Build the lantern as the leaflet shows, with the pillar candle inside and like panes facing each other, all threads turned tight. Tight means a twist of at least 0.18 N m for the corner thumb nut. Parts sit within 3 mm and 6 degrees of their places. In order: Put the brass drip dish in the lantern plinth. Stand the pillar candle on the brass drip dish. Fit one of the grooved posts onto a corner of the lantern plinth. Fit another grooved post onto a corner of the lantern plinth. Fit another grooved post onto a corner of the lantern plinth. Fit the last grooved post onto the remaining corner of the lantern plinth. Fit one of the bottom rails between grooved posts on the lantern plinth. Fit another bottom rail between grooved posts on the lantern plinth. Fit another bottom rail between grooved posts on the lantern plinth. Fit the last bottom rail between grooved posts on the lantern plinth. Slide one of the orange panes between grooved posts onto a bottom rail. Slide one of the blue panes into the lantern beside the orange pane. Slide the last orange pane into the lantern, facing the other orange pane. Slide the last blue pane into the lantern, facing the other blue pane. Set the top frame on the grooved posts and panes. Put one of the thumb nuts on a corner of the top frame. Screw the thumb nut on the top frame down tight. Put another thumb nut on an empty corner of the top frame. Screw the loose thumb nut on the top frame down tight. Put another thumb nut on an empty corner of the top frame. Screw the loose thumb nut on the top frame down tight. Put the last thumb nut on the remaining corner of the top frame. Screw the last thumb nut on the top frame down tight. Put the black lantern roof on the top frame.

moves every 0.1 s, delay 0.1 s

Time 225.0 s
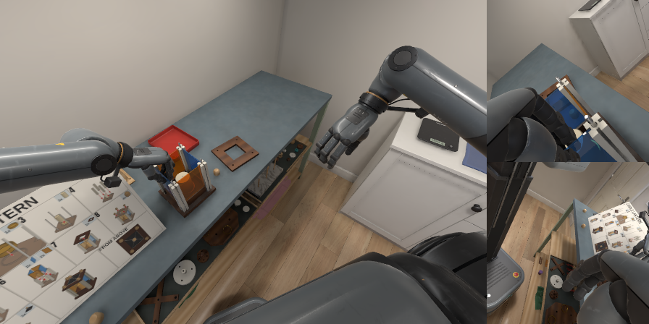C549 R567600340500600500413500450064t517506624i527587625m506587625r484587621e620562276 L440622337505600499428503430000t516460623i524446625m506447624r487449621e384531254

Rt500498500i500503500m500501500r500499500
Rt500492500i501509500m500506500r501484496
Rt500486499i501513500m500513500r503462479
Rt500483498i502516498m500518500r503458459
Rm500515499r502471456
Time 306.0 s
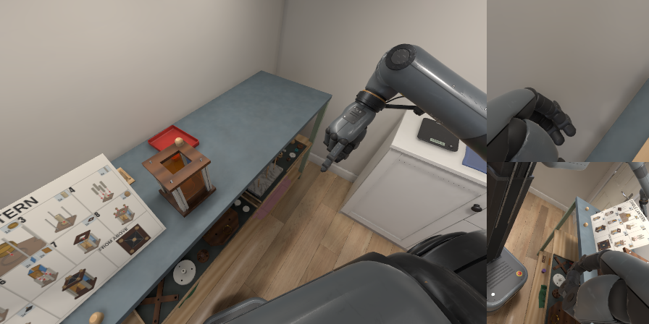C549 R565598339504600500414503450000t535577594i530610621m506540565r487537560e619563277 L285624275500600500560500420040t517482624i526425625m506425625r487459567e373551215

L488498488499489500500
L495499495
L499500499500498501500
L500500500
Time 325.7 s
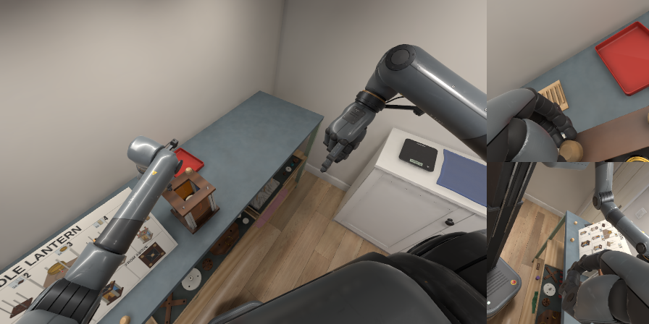C549 R565599339504600500414503450000t535577594i530610621m506540565r487537560e619563276 L428650349528595486585469458031t517477624i526429625m506429624r487460566e421609255

L500499499t500499500i500501500
L500499499500501500500t500494500i499506500m500506500
L499499500m500510500
L499499501500503500500t499495500i499506500m500505500
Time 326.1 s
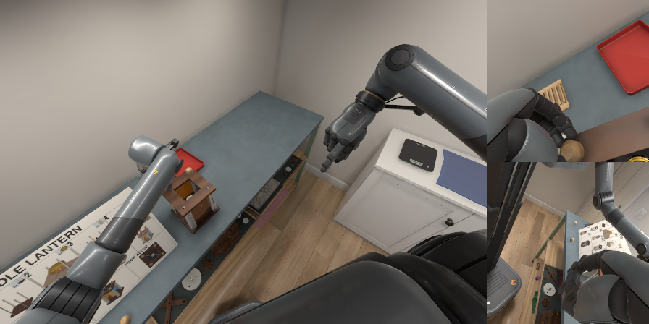C549 R565599339504600500414503450000t535577594i530610621m506540565r487537560e619563277 L428650349528595486585469457029t517475624i526431625m506430624r487460566e422609256

L500500501500506500500t499495500i500501500m500499500
L501500501501520500500t500498499i500502499m500501499
L502500501501541500500t501494498i500504499m500504499r500500499
L502501500500554500500t501492497i500506498m500507498r500500497e473490492
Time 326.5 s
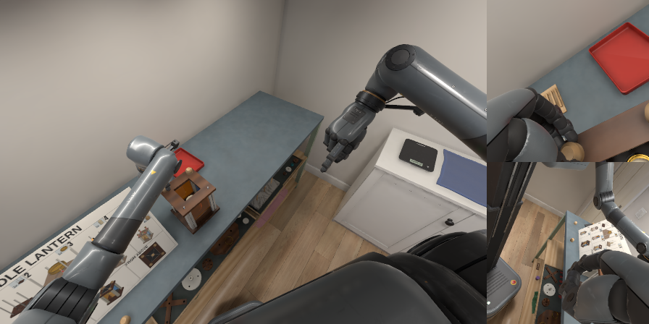C549 R565599339504600500414503450000t535577594i530610621m506540565r487537560e619563276 L428650349523595480573469438020t517471624i525435625m506434625r487460566e417608254

L502501500500557500500t500491497m500507498
L502501499500558499500r500500497
L502501499500558499500r500500497
L502501498500557500500
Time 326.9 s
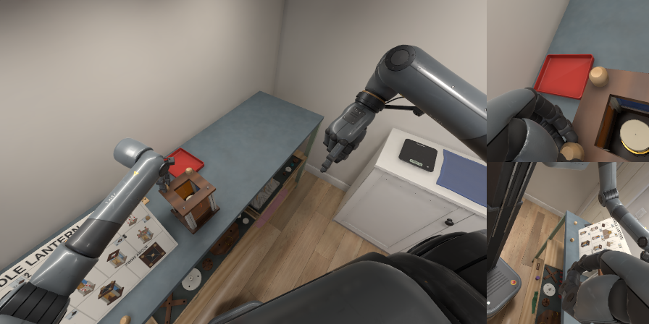C549 R565599339504600500414503450000t535577594i530610621m506540565r487537560e619563276 L429651349500595469500469405018t518470623i525436624m506435624r487460563e407602254

L502500497500557500500r500500497
L501501497499558499500
L500501497499558499500r500500497
L500500497500558499500
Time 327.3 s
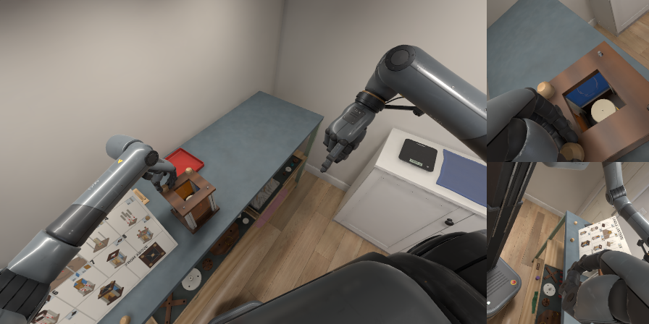C549 R565599339504600500414503450000t535577594i530610621m506540565r487537560e619563276 L429651348478595478434469432018t518471623i525437624m506436624r487460560e404596258

L499500497500557500500
L499501498499557500500r500499498
L498501498499557500500
L498500498499558500500
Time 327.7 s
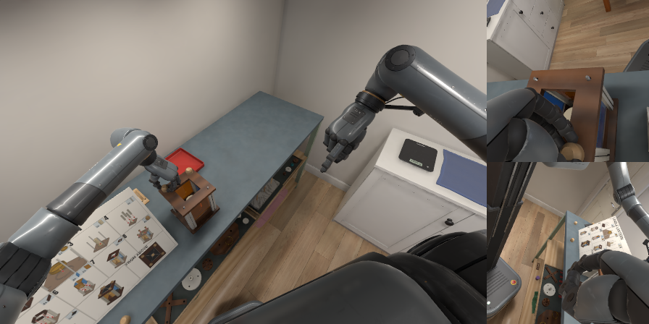C549 R565599339504600500414503450000t535577594i530610621m506540565r487537560e619563277 L428651348469595506407469517018t518470623i525437624m506436624r487459557e406588269

L498500499499558500500r500498499
L498500500500557500500
L498500500500557500500
L498500501500557501500
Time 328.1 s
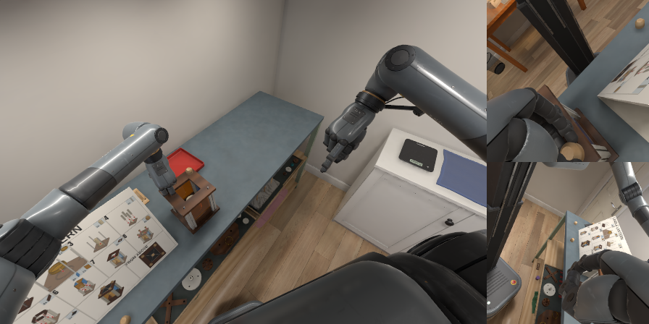C549 R565599339504600500414503450000t535577594i530610621m506540565r487537560e619563277 L428651348485595527453469583018t518470623i525437624m506436625r486457556e409583274

L498500502500557501500
L499500502500543501500
L501500502500519501500
L502500501500504500500
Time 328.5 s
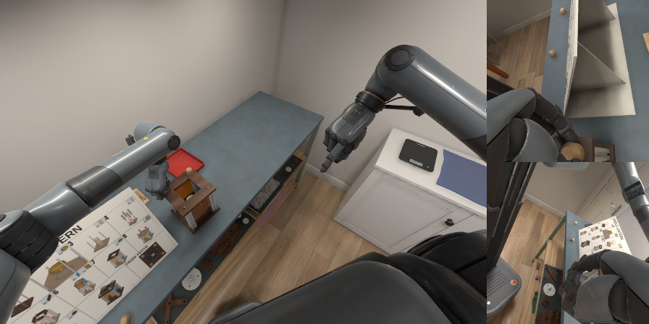C549 R565599339504600500414503450000t535577594i530610621m506540565r487537560e619563277 L427651348506595530518469593018t518470623i525436624m506435625r486457556e409581275

hold
Lt498492498
L501500501t499496499i500502500m500503499
L501500500500499501500t500501500i500499500m500499500
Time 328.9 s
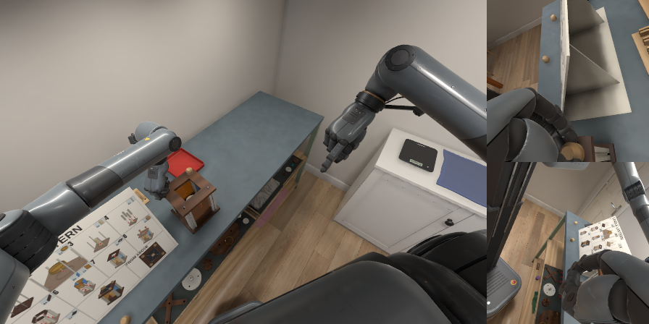C549 R565599339504600500414503450000t535577594i530610621m506540565r487537560e620563277 L427651348506595530519469593018t518470623i525436624m506435625r486457556e409581275

L501500500500497501500
L501500500500494500500t500502500i500498500m500498500
L501500500500480500500t500502500i500498500m500498500
L502499499501459500500t500504500i500497500m500496500
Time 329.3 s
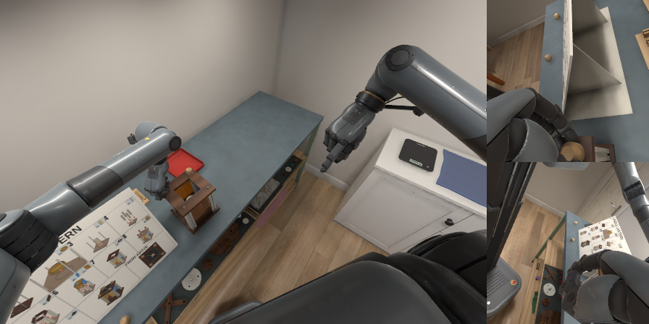C549 R565599339504600500414503450000t535577594i530610621m506540565r487537560e619563276 L427650348504595530514470594021t518472623i525435624m506434625r486457556e409581275

L502499499501446500500t500503500i500497500e499506496
L501499500500443500500
L501500501500443500500r500501503
L501500501500443500500t499501500i500499500m500499500r500502506
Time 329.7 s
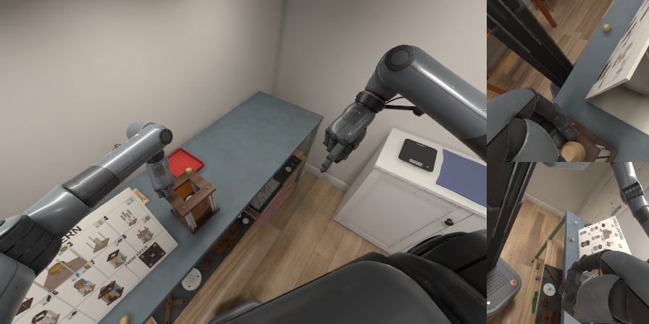C549 R565599339504600500414503450000t535577594i530610621m506540565r487537560e619563276 L427650348482595526448469579028t518475623i525431624m506430625r486457556e409584273

L501500501500443500500i500499500r500502507
L501500501500443500500t499502500i500499500r500502507
L500500502500443500500i500499500r500501505e489513479
L499500502501443500500
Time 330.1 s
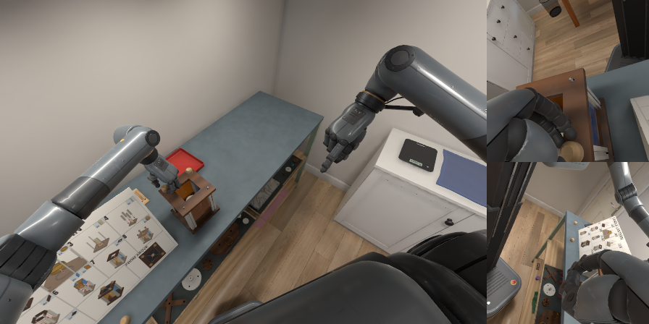C549 R565599339504600500414503450000t535577594i530610621m506540565r487537560e619563276 L428650348469595503406468511030t517476623i526430624m506429625r487459563e406589267

L500500502501443500500
L499499502500443500500r500500501
L499500502500443500500
L499500502501443500500
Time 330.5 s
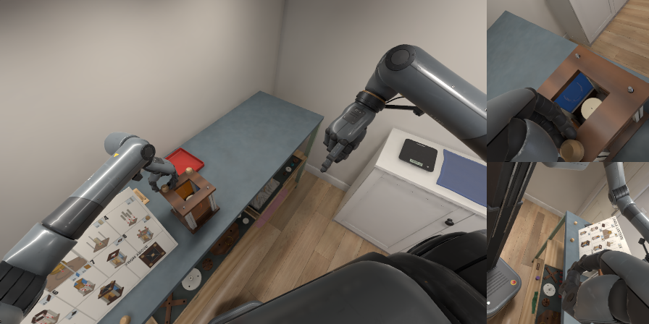C549 R565599339504600500414503450000t535577594i530610621m506540565r487537560e619563277 L428650348480595475439468428031t517477623i526430624m506429625r487460566e404597257

L498500501501443500500
L498500500500442501500
L498501500500442501500
L498500500500443501500
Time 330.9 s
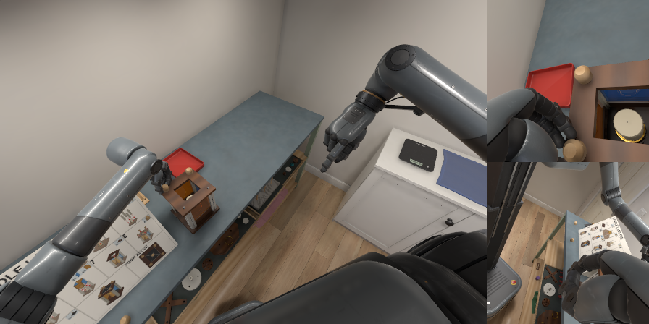C549 R565599339504600500414503450000t535577594i530610621m506540565r487537560e619563277 L428650349506595469517469406031t517477623i526430624m506429625r487460567e409605253

L498501499499443501500
L499501498499443501500
L499501498499458501500
L500500499499482501500
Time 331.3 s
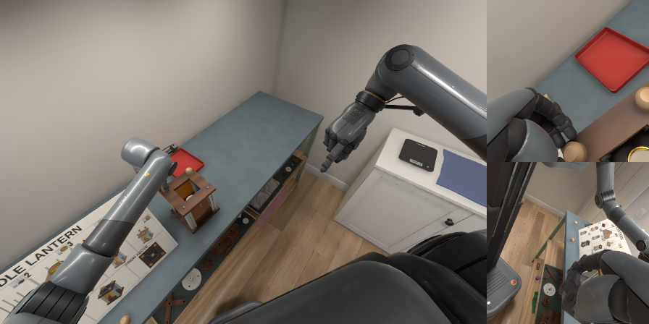C549 R565599339504600500414503450000t535577594i530610621m506540565r487537560e619563276 L428650349527595484581469450031t517477623i526430624m506429625r487460567e420609255

hold
hold
L500500499500500500500
Lm500501499
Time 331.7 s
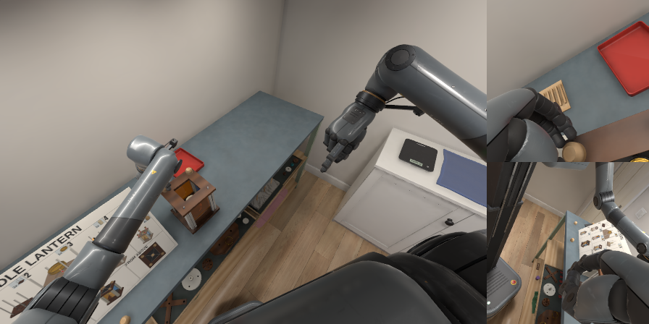C549 R565599339504600500414503450000t535577594i530610621m506540565r487537560e619563277 L428650349527595486585469457031t517477623i526430624m506429625r487460567e421609256

L501500500500501500500t500495501i499505500m500506500
L502501500500502500500t500490500i499510500m500505500
L501501501500503500500i499507500m500504500
L500500500500506500500t500496500i500499500m500505500e494498499
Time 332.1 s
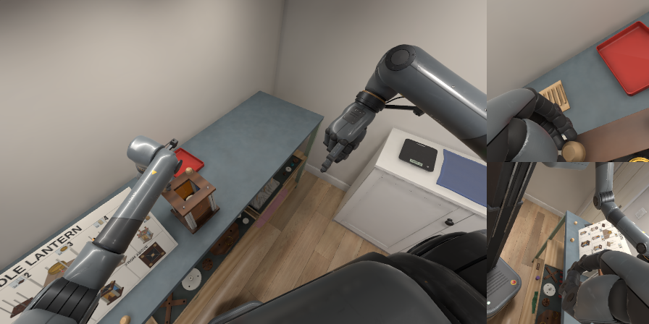C549 R565599339504600500414503450000t535577594i530610621m506540565r487537560e619563276 L428650349527595486585469456024t517473624i525433625m506433625r487460567e420609256

L501501500500520500500t500500499i500502500m500501500
L502501501500541500500t501496499i500505499m500502499r500500499
L503501501500554500500t501492497i499508498m500503498r500500497
L503501500500557499500t500493498i499507498
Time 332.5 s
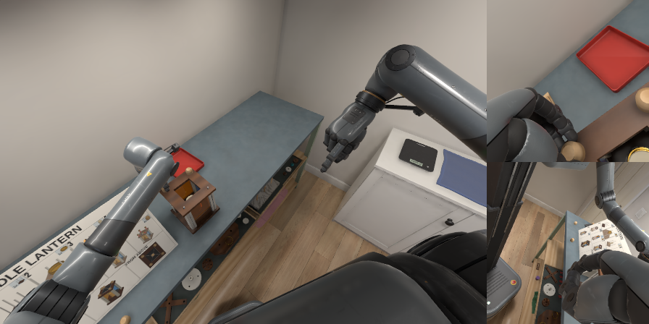C549 R565599339504600500414503450000t535577594i530610621m506540565r487537560e619563277 L428650349521595477565469431020t517471623i525434625m506435625r487460567e415607254

L503501500500557499500t500492498r500500497e476485498
L504500499500557499500t500492498m500504499r500500497
L503500497500557499500t500491498r500500497
L503501497500557499500t501491498i499507498r500500497
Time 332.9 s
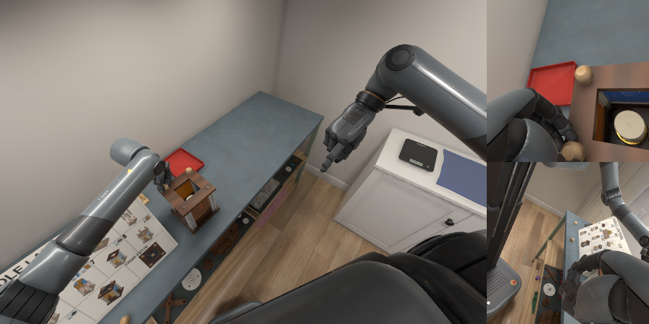C549 R565599339504600500414503450000t535577594i530610621m506540565r487537560e619563276 L428650349493595469479469407019t517470623i525435625m506435624r487460562e404599255

L502501496500558500500r500500497
L502501496500558500500
L501501496499557499500r500499497
L500501496499557499500
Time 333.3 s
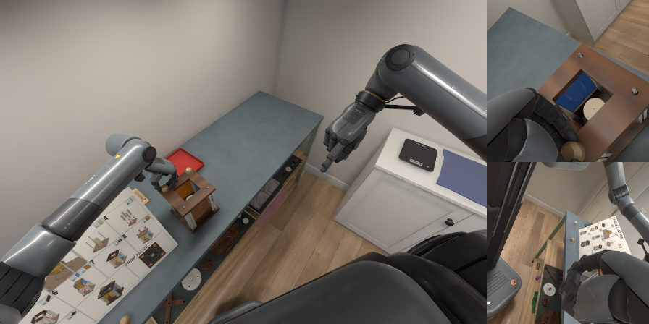C549 R565599339504600500414503450000t535577594i530610621m506540565r487537560e619563276 L428651348473595484421469448018t517470623i525435625m506436624r487460559e403594260

L499501496499557500500
L499501496500557500500r500499499
L498501496500557500500
L497501497499558500500
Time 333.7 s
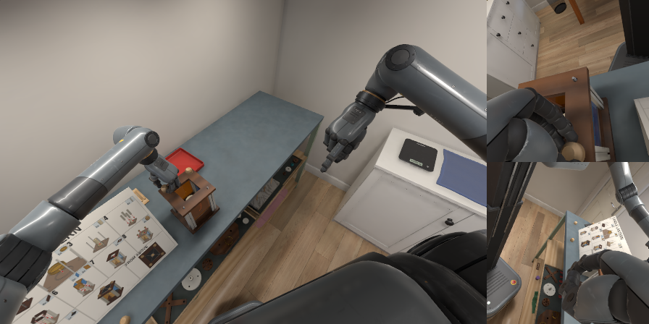C549 R565599339504600500414503450000t535577594i530610621m506540565r487537560e619563276 L428651348471595513412469537018t516471623i525436625m506436624r487458557e406586270

L497500498499558500500
L497500499500557501500
L497500500500557501500
L497500501500557500500
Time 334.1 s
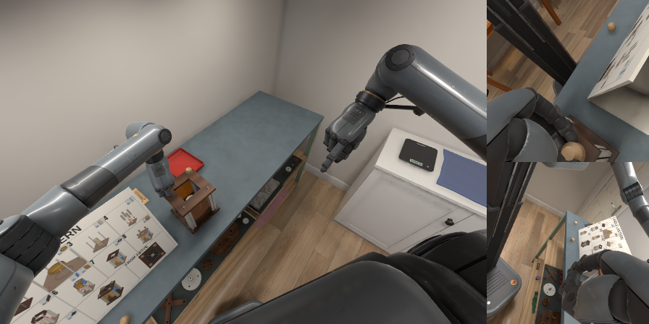C549 R565599339504600500414503450000t535577594i530610621m506540565r487537560e619563276 L427651348488595529463469587018t517471623i525436625m506436624r487458557e409582274

L497500501500542500500
L499500501500518501500
L500500501500504501500t501492498i500505499m500503499r500499500
L500500501500500500500t500494499i500504499m500502499
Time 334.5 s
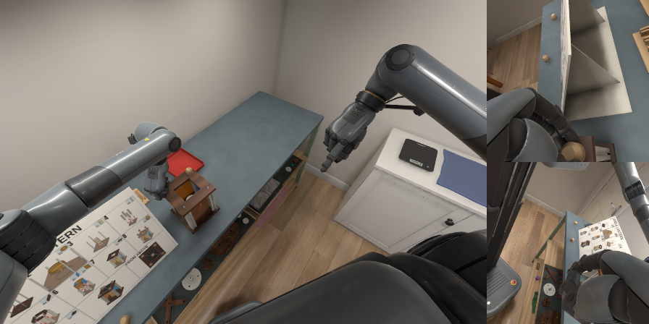C549 R565599339504600500414503450000t535577594i530610621m506540565r487537560e619563277 L427651348506595530519469593018t517471623i525436625m506436624r487458557e408580275

hold
Lt500497499i500502499m500501499
L499501500500499500500t500501500i500501500m500501500r500501500
L499500500500497500500i500499500m500499500
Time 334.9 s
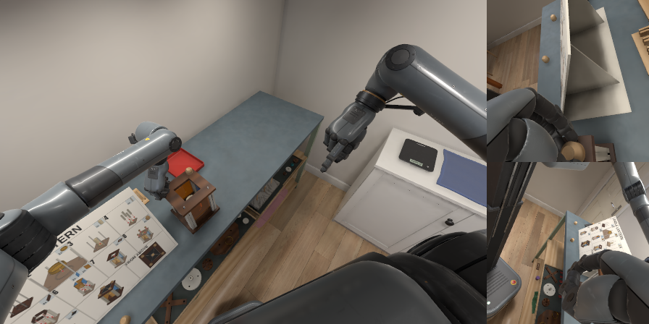C549 R565599339504600500414503450000t535577594i530610621m506540565r487537560e619563277 L427651348506595530519469593019t517471623i525434625m506435624r486457557e408580275

L499500500500495500500t500502500i500499500m500498500
L500500500500480500500t500502500i500498500m500497500
L501500499500459500500t500504500i500497500m500496500
L503500499500447500500i500496500m500496500e501505497
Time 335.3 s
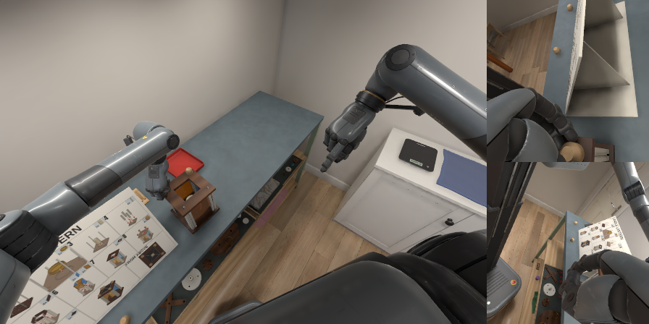C549 R565599339504600500414503450000t535577594i530610621m506540565r487537560e619563277 L427650348499595531496469595024t517473623i525433625m506433624r487458557e409581275

L503499500500443500500t500503500r500501503
L502499501500443500500r500501505
L501500500500443500500r500501505
L501500501500443500500t500501500r500501506
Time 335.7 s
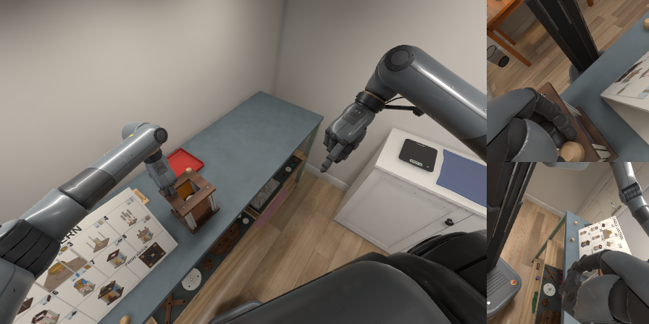C549 R565599339504600500414503450000t535577594i530610621m506540565r487537560e619563276 L427651348475595519425469559030t517476623i526429625m506430624r487459560e408584272

L501500502500443500500r500501505
L501500502501443500500r500500504e488512480
L500500502501443500500
L499499502500443500500
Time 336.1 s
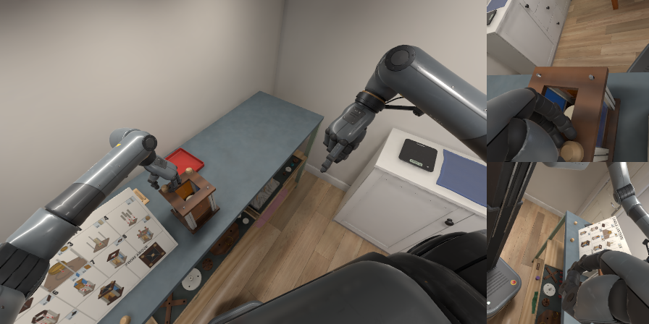C549 R565599339504600500414503450000t535577594i530610621m506540565r487537560e619563276 L428651348470595490410468470031t517477623i526429625m506430624r487460566e403591262

L499499502500443500500
L499500502501443500500
L499501502501443500500
L499500501500443500500
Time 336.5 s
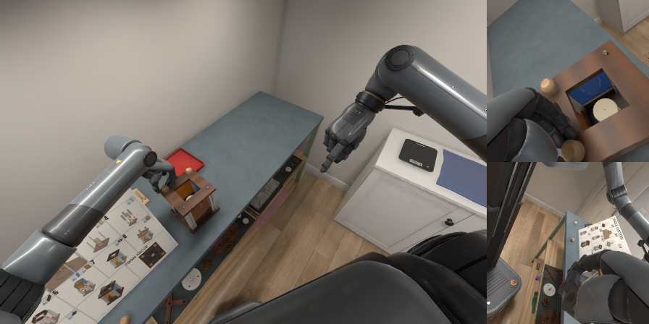C549 R565599339504600500414503450000t535577594i530610621m506540565r487537560e619563277 L428651348489595471465469412031t517477623i526429625m506430624r487460566e403598255

L498500501500443500500
L498501500500443501500
L498500500500443501500
L498500499500442501500
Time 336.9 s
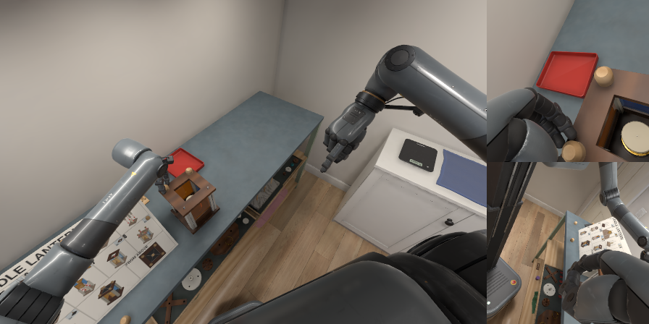C549 R565599339504600500414503450000t535577594i530610621m506540565r487537560e619563277 L428650349512595471535469412031t517477623i526429625m506430624r487460566e408604253

L498500498499443501500
L499501498499458501500
L501501499499482501500
L500500499499496501500
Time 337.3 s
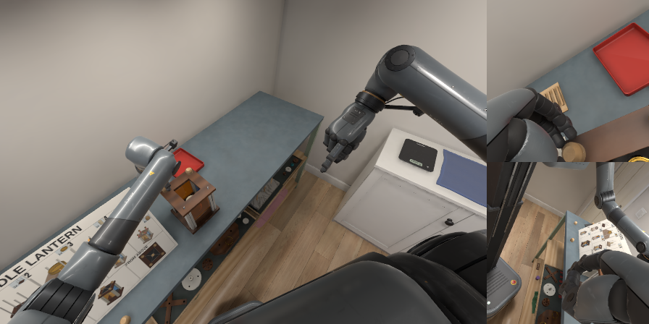C549 R565599339504600500414503450000t535577594i530610621m506540565r487537560e619563276 L428651349528595486584469456031t517477623i526429625m506430624r487460566e418608255

hold
hold
L501500500
hold
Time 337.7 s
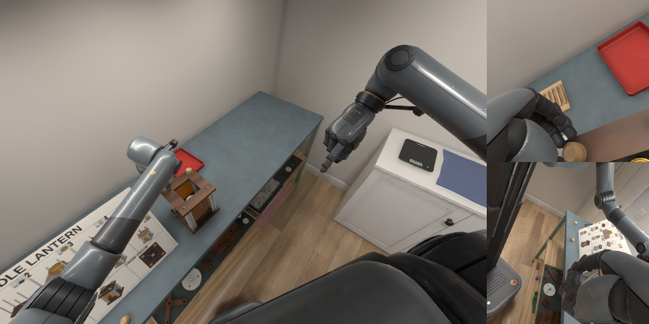C549 R565599339504600500414503450000t535577594i530610621m506540565r487537560e620563277 L428650349527595486585469457031t517477623i526429625m506430624r487460566e420608256

hold
L501500500
hold
hold
Li500501500
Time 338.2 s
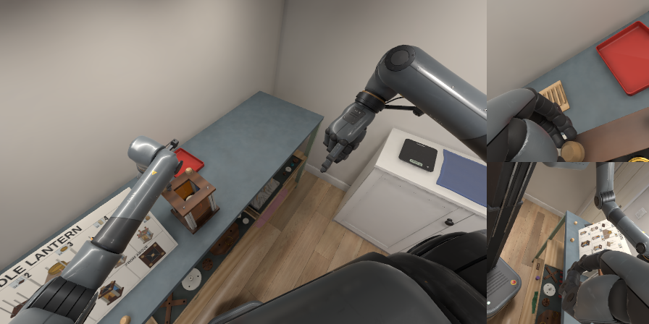C549 R565599339504600500414503450000t535577594i530610621m506540565r487537560e619563277 L428651349527595486585469457031t517477623i526429625m506430624r487460566e420608256

L500500500500501500500t500495500i499506500m500506500
L500500500500502500500t500490500m500510500
L500500500500504500500t500493500i499506500m500505500
L501500500500510500500i499506500m500499500
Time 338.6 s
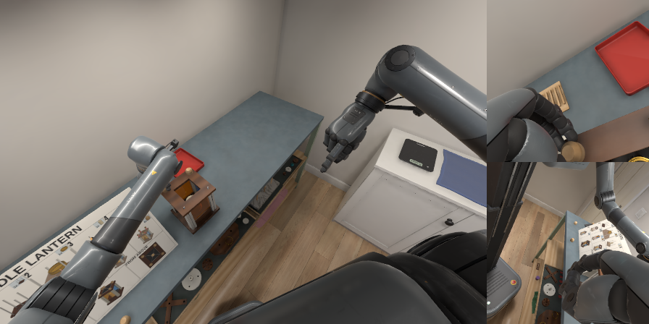C549 R565599339504600500414503450000t535577594i530610621m506540565r487537560e619563276 L428651349527595485583469454020t517471624i525434625m506435625r487460566e419608256

L502501501500528500500t500500499i500502499m500502499e483496494
L502502501500547500500t501496499i500504499m500505499r500500499
L502501500500556499500t501492498i500505498m500507498r500500497
L503500499500558499500t501490497
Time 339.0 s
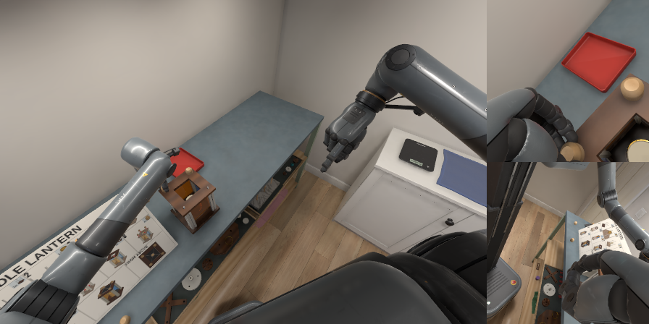C549 R565599339504600500414503450000t535577594i530610621m506540565r487537560e619563277 L428650349516595473551469420019t517471623i525435625m506435625r487459566e413606254

L503501499500558499500i500506499m500506498r500500497
L503501498500557500500t500491498r500500497
L502501497501557500500
L502501497500558499500i500505498r500500497
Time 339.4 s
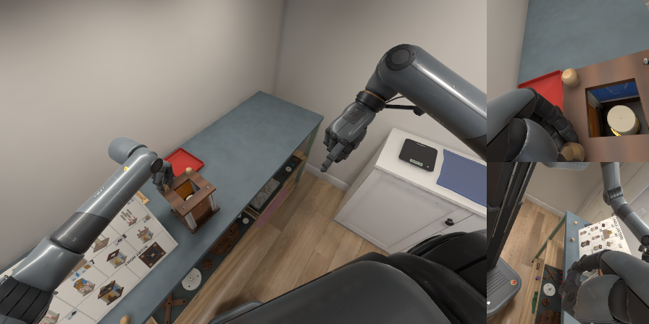C549 R565599339504600500414503450000t535577594i530610621m506540565r487537560e619563276 L429650348486595472461469413018t517471623i525436625m506436625r487459561e403598255

L501501496499558499500
L500501496499557499500r500499497
L499501496500557500500
L499501497500557500500
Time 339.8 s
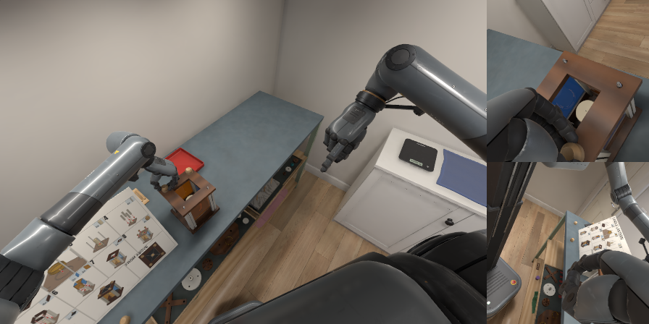C549 R565599339504600500414503450000t535577594i530610621m506540565r487537560e619563276 L428650348470595492408469475018t517471623i525436624m506436625r487459558e403591263

L499501497499557500500r500499498
L498501497499558500500
L497501498500558500500
L497501499500557500500
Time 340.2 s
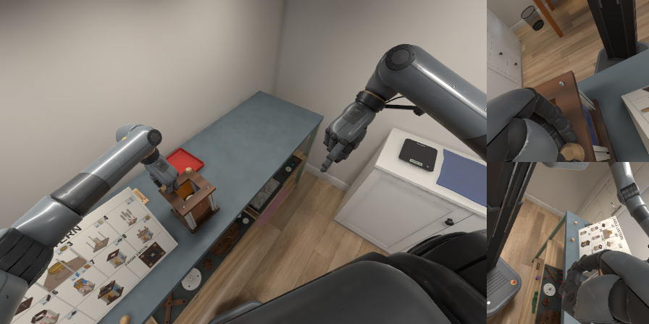C549 R565599339504600500414503450000t535577594i530610621m506540565r487537560e619563277 L428650348475595518422469554018t517471623i525437624m506436625r486458556e407585271

L497501499500557500500
L497501500500557500500
L497501501500557501500
L498500502500553501500
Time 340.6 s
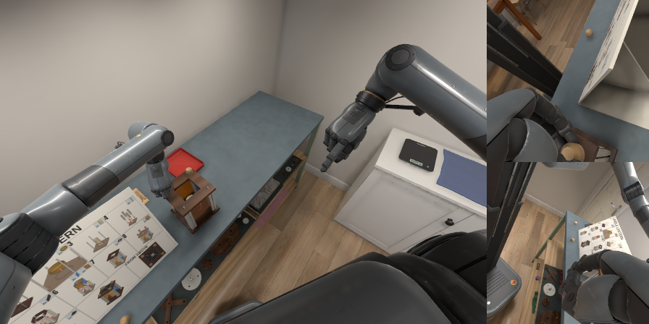C549 R565599339504600500414503450000t535577594i530610621m506540565r487537560e619563277 L427650348494595531481469593018t517471623i525437624m506436625r486458556e408582274

L499500502500533501500
hold
L501501501500502500500
hold
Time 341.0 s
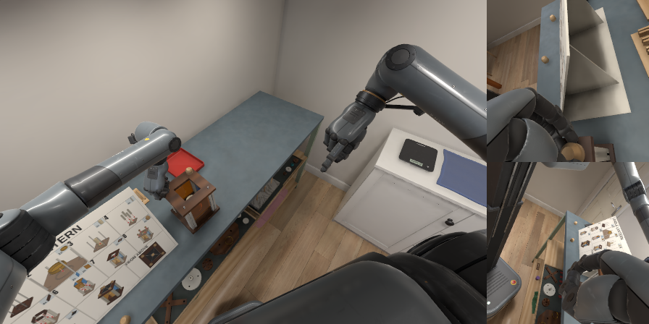C549 R565598339504600500414503450000t535577594i530610621m506540565r487537560e619563277 L427650348506595530520469593018t517471623i525436624m506436625r486458556e408580275

Lt499490497i500504499r500499500
Lt499493498i500503499m500505498
L501500501500499500500t500498500i500501500m500502500r500500501
L501500501500498500500t500501500i500499500m500499500r500501500
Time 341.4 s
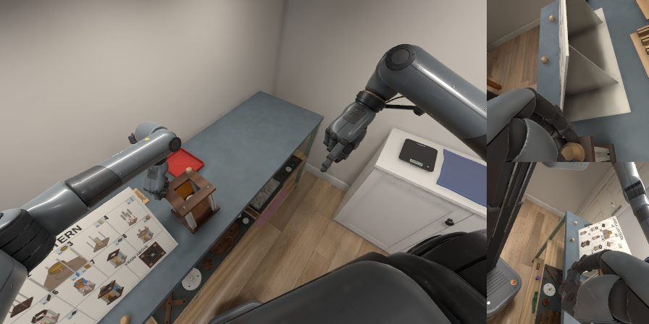C549 R565598339504600500414503450000t535577594i530610621m506540565r487537560e619563277 L427650348506595530519469593019t517471623i525436624m506436625r486457556e408580275

L501501500500496500500t500501500i500499500
L501501500500490500500t500502500i500498500m500498500
L502500500501472500500t500503500i500498500m500497500e501501500
L502499500501453500500t500505500i500495500m500494500r500500502
